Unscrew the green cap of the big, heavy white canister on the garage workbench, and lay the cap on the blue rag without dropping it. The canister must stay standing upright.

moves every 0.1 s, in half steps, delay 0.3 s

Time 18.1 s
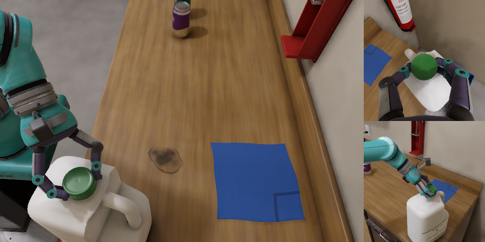C555 R469601289540570440416501445038t500473621i510525622m490526621e389569352

R508526497501484504500
R506526497501484504500
hold
hold
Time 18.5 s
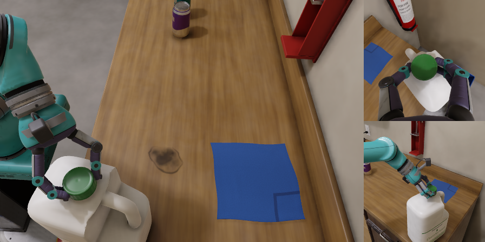C555 R469601289542570442419501442038t500473621i510525622m490526620e388569352

hold
R508526497501488504500
R507526495501486504500
R507526495501486504500
R507526495501486504500
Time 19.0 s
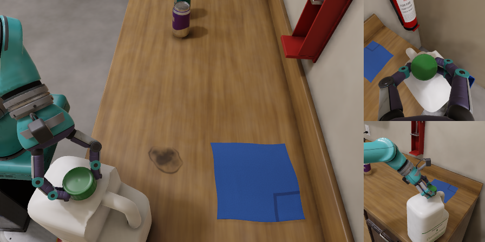C555 R469601289544570443420501440038t500473621i510525622m490526620e387569352

R507526495503484504500
R506526497503484504500
R506526497501484504500
R506526497501484504500
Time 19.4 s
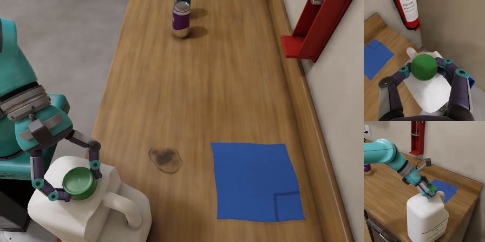C555 R469601289547570445423501436038t500473621i510525622m490526620e387569353

R506526497501484504500
R506526497501484504500
hold
hold
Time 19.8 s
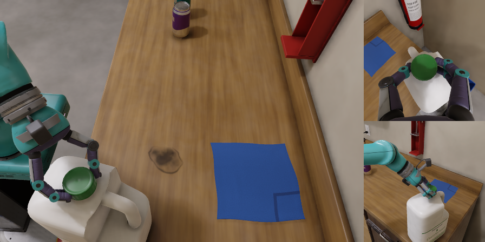C555 R469601289550570448427501432038t500473621i510525622m490526620e386569353

hold
R506526497501486504500
R505526495501478504500
R507526495501472506500
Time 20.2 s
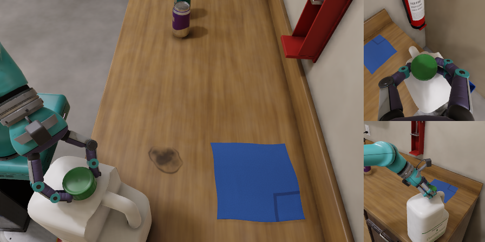C555 R469601289552569450430501429038t500473621i510525622m490526620e386569353

R507526493501466506500
R505524493503462504500
R505522493501458504500t500540479i500469488m500468490
R503516495501456504500t500535484i500473491m500472492
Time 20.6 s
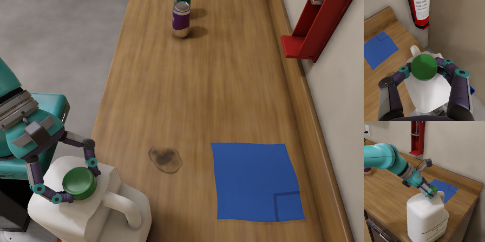C555 R469601289557570457440500420038t500473621i510525622m490526621e385569353

R499506496500456502500t500529489i500478494m500477495
R497500496500456500500t500526492i500480495m500479496
R496494499500454500500t500523493i500482495m500481496
R495494497500450500500t500521494i500483495m500482496
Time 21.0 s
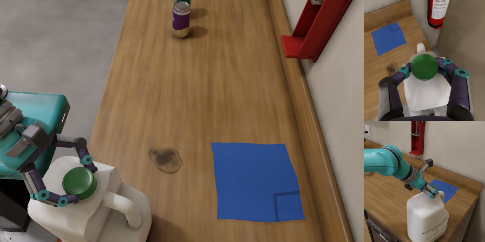C555 R469600289566571476465500406039t500473621i510525622m490527622e387569350

R495496497500448500500t500519495i500484496m500483497
R495496497500448498500t500517495i500486496m500485497
R497496496500448498500t500514497i500489497m500488498
R497496496500456498500t500512497i500490497m500489498
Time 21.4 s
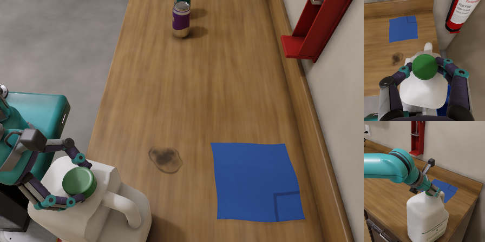C555 R469600289570571500500501400040t500473622i510526623m490528622e392571341

R497496496500466498500t500509498i500492498m500492499
Rt500504500i500497500m500497500
R496498501500494500500t500500499i500501500m500501500
R496498501t500499500i500502500m500502500
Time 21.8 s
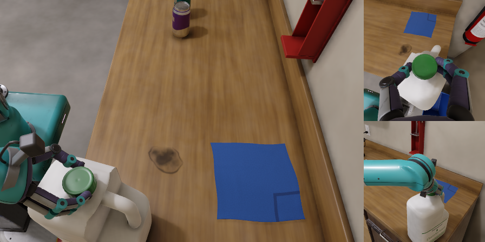C555 R469600289567571522531501405041t500472622i510526623m490528623e397574331

Rt500497500i500503500m500503500
Rt500496500i500503500m500504500
Rt500494500i500507499m500506500
Ri500505499m500503500
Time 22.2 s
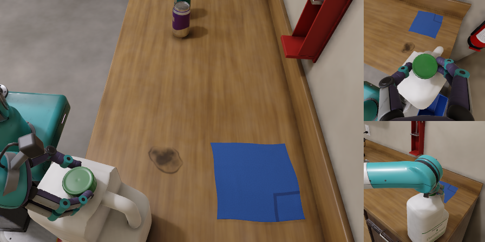C555 R468599289565571527538500408045t500471622i510529624m490530623e398576328

Rm500502500
Ri500501500
hold
hold
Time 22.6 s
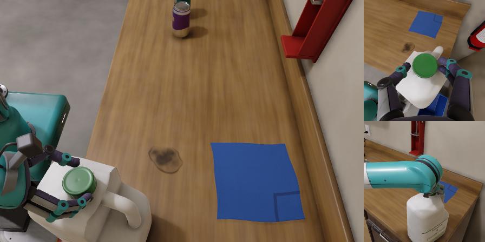C555 R468599289565571527538500408055t500465622i510534623m490534623e398576328

R500502502500516500500
R500504502500536498500
R499502506500554498500
R499502506499566496500
R501500506499568494500
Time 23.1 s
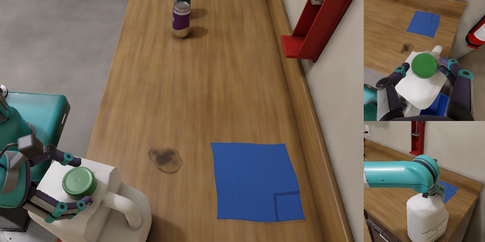C555 R468600289567571522530501405056t500464622i510535623m490535623e397575330

R501500504499566494500
R500502502499558494500
R500500502497552494500
R501500504497544496500
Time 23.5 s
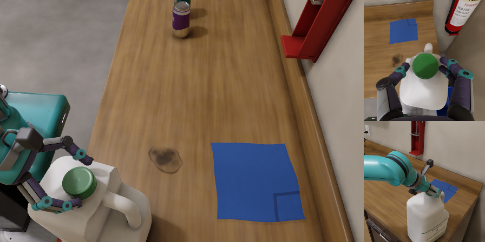C555 R468600289572568484478500402056t500464622i510535623m490535623e387569349

R501500504497540496500
R502500502497538496500
R502500502497536496500
R502500502497534496500
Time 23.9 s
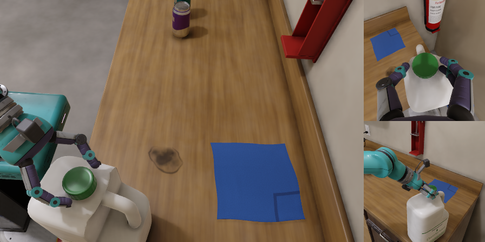C555 R468600290564565459447500415056t500464622i510535623m490535623e382569355

R502500502497536496500
R502502502497544496500t500504500i500497500m500497500
R504502501495552497500t500502500i500498500m500498500
R506500499493562497500t500504500i500497500m500497500
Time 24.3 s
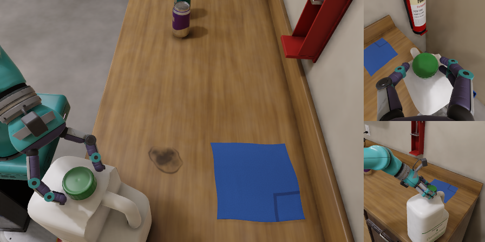C555 R469600290553562443427500432056t500464622i510535623m490535623e382569355

R506498499493568497500t500500501i500499500m500499500
R506498501493560497500t500499500
R504500501496548499500t500504500i500496500m500496500
R502500500498534500500i500495500m500495500
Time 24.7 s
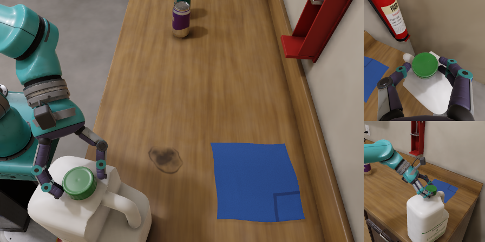C555 R469600290524559423405500470051t500467622i510533623m490532623e392569352

R502502500500520500500t500505500i500495500m500495500
Rt500505500i500500499m500501500
R500500500500498500500t500503499i500497499m500497499
R498500500500490500500t500506499i500495499m500494499
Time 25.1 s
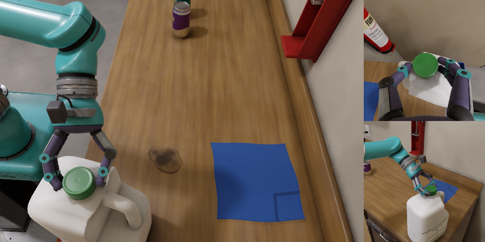C555 R469600290503558418400500496046t500471622i510530623m490531623e403572351

R496500501500482500500t500507498i500491499m500491499
R496500499500462500500i500492499
R496500499500444500500t500509498i500492499m500492499
R494500499500438500500
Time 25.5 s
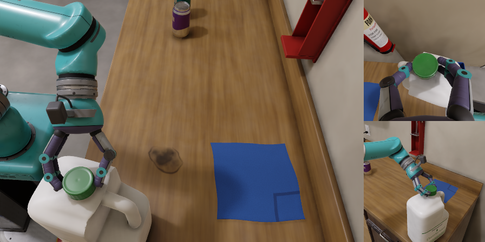C555 R469600290507557418400500492043t500472622i510530623m490530623e402571351

R494500499502438502500t500509498
R496500499502442500500
R496500499500448500500
R498500498500458500500
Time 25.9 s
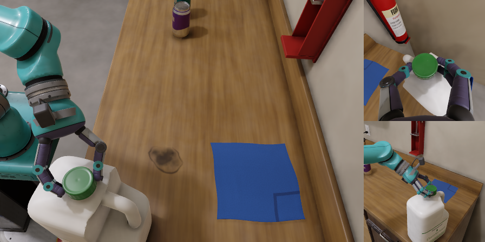C555 R469600290542558430414500449042t500472622i510528623m490529623e384569354

R498500498500464500500
R498500498500468500500
R498500498500472500500
R498500498500470500500
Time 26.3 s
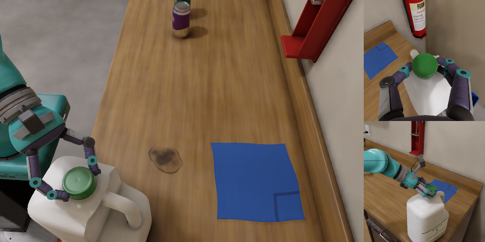C555 R468600289562558447436500424042t500472622i510528623m490529623e379569357

R500500498502468500500
R500500498502464500500
R500500498500458500500
R499500496500450500500
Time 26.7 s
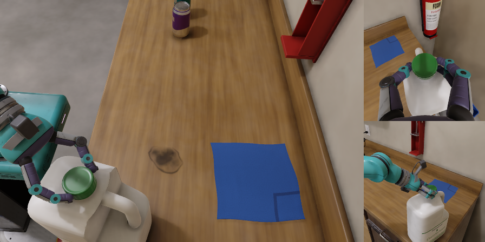C555 R468600289572558462454500411042t500472622i510528623m490529623e380569357

R499500496500442500500
R499500494500438498500
R501500494500438498500
R501500496500448498500
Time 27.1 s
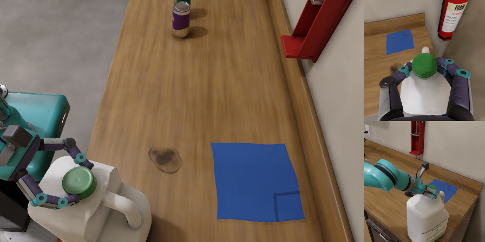C555 R468600289581558491488501401042t500472622i510528623m490529623e386569349

R499500496500462500500t500507499i500495500m500495500
R500500498500480500500t500503500i500499500m500498500
R500500500500492500500t500499500i500501500m500501500
Rt500498500i500503500m500503500
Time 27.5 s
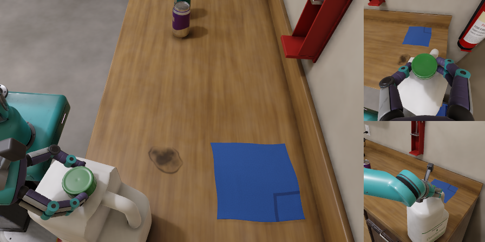C555 R468600289579557521525501403042t500472622i510528623m490528623e393572335

Rt500497500i500504500m500504500
Rt500496500i500505500m500505500
Rt500495500
hold
hold
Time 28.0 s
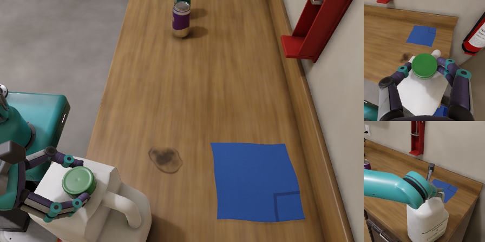C555 R468600289579557524529501404048t500469622i510531623m490531623e393573333

Ri500501500
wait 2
R500500502498516500500
R501500504498534500500
R499498506500550500500
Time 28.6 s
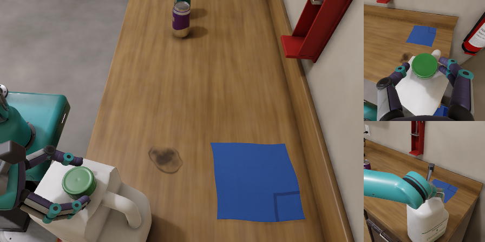C555 R468600289579557524529501404055t500465622i510534623m490534623e393573333

R501500506500562502500
R501500506500562502500
R499500506500556500500
R500500502500548500500
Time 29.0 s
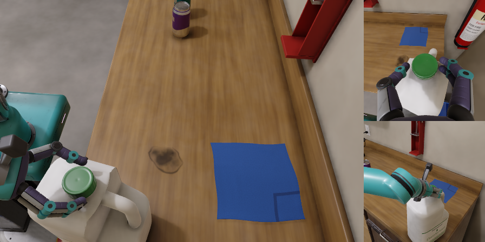C555 R468600289582557501501500400055t500465622i510534623m490534623e387569347

R502498502500540500500
R502498502500534500500
R500500502500532500500
R500500502500530500500
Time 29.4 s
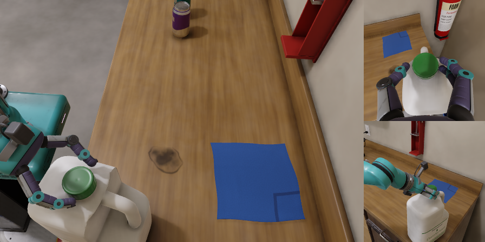C555 R468600289576558470462501407055t500465622i510534623m490534623e381569356

R502500502500528500500
R502500502500528500500
R502500500500528500500
R502500500500532500500
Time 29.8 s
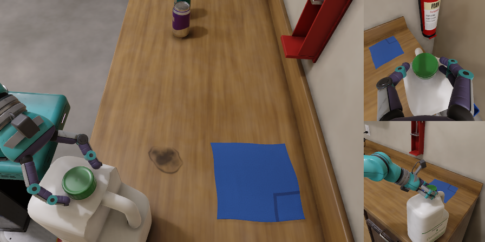C555 R469600290567558453442500418055t500465622i510534623m490534623e379569357

R502500502500538500500t500501500i500499500m500499500
R502500502500548500500t500505500i500497500m500496500
R504500501500558500500t500501500i500499500m500499500
R506498499498566500500t500505499i500496500m500496500
